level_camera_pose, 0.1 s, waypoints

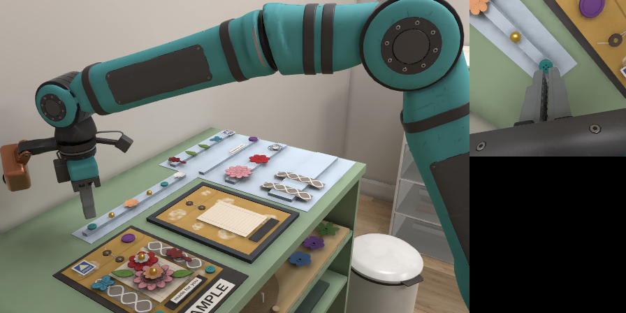R -290 452 740, 0 100 0, 43 0 -90, 4. Camera 494, -1 42 91, 100 2 0
R427613435500600500543500410004

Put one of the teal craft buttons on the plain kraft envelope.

R427614435500600500543500410007
